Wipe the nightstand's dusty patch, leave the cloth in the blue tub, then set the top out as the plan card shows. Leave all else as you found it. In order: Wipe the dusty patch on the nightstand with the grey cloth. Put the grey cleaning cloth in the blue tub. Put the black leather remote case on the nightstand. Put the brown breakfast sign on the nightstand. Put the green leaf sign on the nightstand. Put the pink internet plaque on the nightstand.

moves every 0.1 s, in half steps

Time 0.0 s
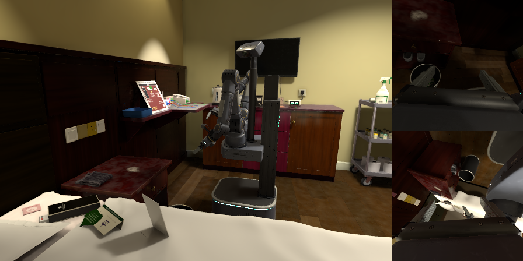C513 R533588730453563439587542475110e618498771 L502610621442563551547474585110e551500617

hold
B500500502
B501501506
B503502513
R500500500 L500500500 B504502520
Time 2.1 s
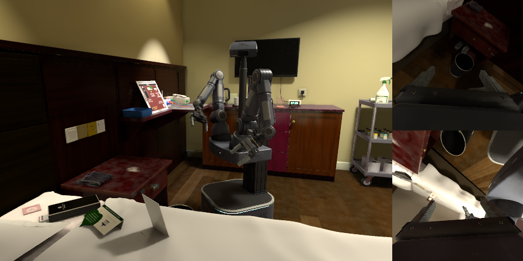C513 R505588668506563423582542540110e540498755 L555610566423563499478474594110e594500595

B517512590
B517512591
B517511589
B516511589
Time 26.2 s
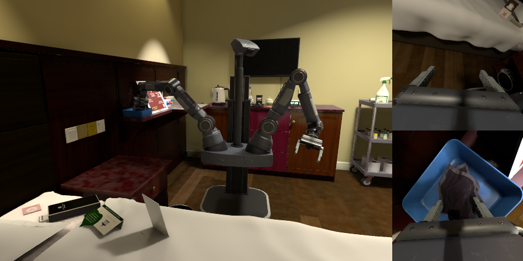C513 R385568729471591529586512549073e461514661 L652609569456563437411474537110e651500618

R513450487
R521424477500498500500
R530408463500494500500
R541414445500488500500
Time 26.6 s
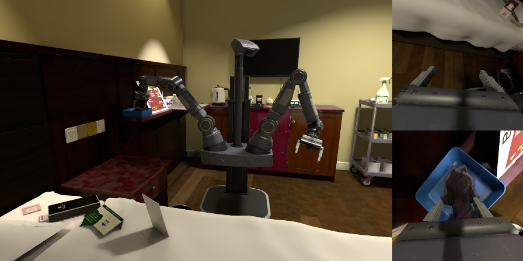C513 R388554724471591528585512551073e466509659 L652609569456563437411474537110e651500618

R550430424500482500504
R554456411501476498500
R554476402501472498508
R552490397501470498500
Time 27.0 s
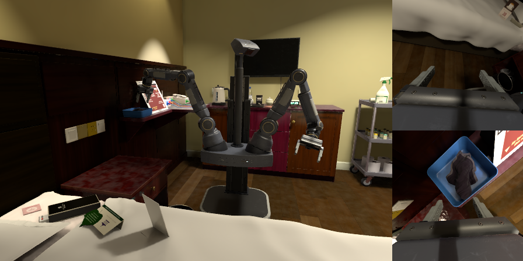C513 R399544707467591524576511564073e487497656 L652610569456563437411474537110e651500618

R547498394501468498515
R537506391501468498500e585482518
R526516387501466498500
R514528388501468498500
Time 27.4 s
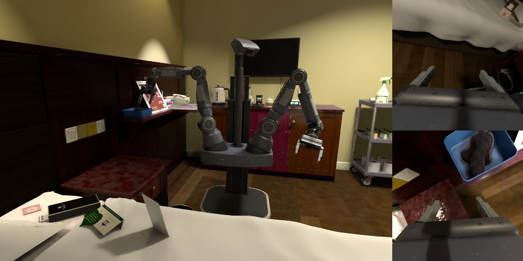C513 R407545685463591518560509579088e505493660 L652610569456563437411474537110e651500618

R501538388501466498504
R489544393503468499500
R481550392503468499500
R478554393503468499500
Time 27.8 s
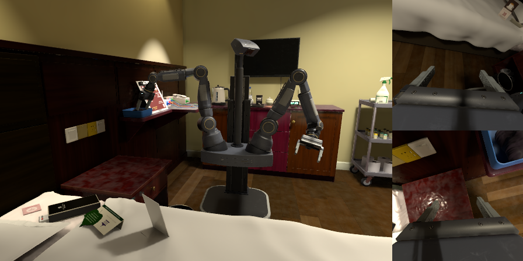C513 R406554662460591510540507591092e506493662 L652610569456563437411474537110e651500618

R478552397500470500504
R477554394500470500500
R478552397502470501500
R478552397502468501500
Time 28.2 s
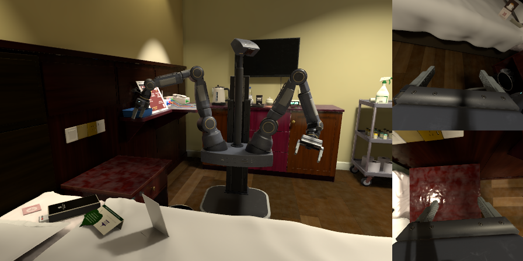C513 R401564641459591503520506598096e499494660 L652610569455563437411474537110e651500618

R479552395502468501504
R478554397502470501500
R479554395502470501500
R478552397502468501500
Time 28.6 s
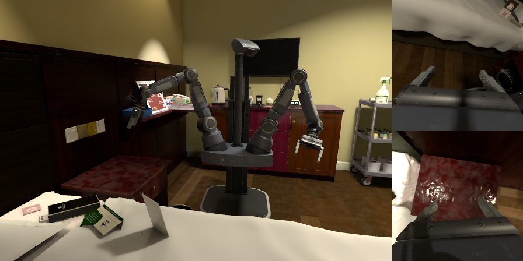C513 R397576620458591496499504600100e487497655 L652610569455563437411474537110e651500618

R479552395502468501504
R478552397502468501500
R480552398502470501500
R480552398502470501500
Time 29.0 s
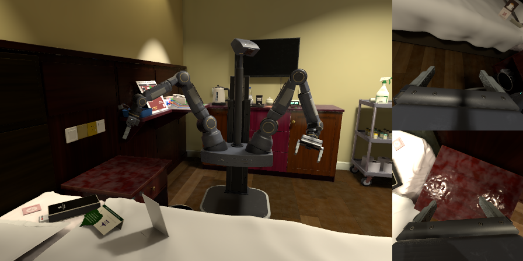C513 R392587598460591488476502597104e475503647 L652610569455563437411474537110e651500618

R480550398502470501506
R480550398500470500500
R482550399500470500500e443554453
R482550403502470501500e445560454
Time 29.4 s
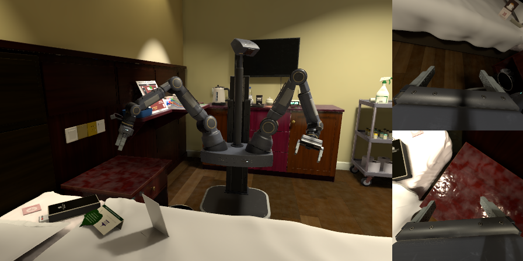C513 R388597577464591481456501590110e463512636 L652610569455563437411474537110e651500618

R482548408502472501500
R485536427502478501500
R491524451499484502500
R496510478499492502500
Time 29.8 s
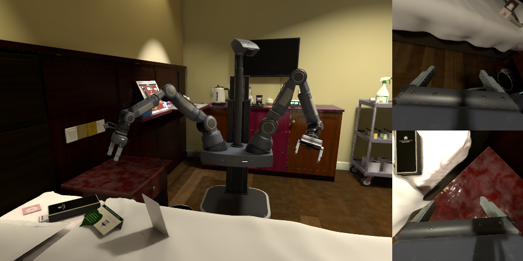C513 R385606562467592477442500581110e455523628 L652610569455563437411474537110e651500618

hold
R501496503
hold
R502498501
hold
R501498503
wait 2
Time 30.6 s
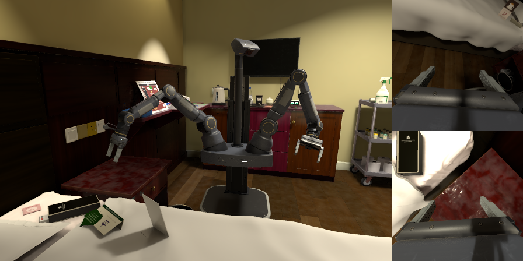C513 R385606561467591476441500581110e455523627 L652610569456563437411474537110e651500618

hold
B502501500
B509504499
B522510497
B537516495
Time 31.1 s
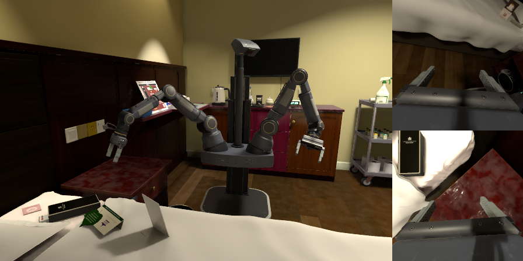C513 R385606558467591476441500581110e456523624 L652609565455563437411475537110e652500614

B548521494
B555523494
B556524493
B555523493
